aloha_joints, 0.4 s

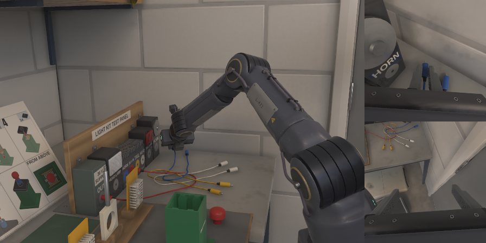R joints 75 -11 86 98 21 60 116, 431 -78 1165, 36 52 -78, 89 -43 13, 110. L joints 13 57 -39 64 -83 -22 -94, 697 549 857, 77 22 -60, 27 -96 0, 12. Torso joints 473. Base. Camera -634 442 1318, 96 5 -27, 5 -100 -2
[0.229, 1.002, -0.688, 1.117, -1.445, -0.389, -1.644, 0.11, 1.304, -0.186, 1.507, 1.710, 0.365, 1.042, 2.027, 1.00, 0.473, 0.000, 0.000, 0.000]

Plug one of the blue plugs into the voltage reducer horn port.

[0.032, 0.807, -0.769, 1.406, -1.268, -0.207, -1.736, 0.00, 1.307, -0.186, 1.509, 1.710, 0.365, 1.042, 2.027, 1.00, 0.473, 0.000, 0.000, 0.000]
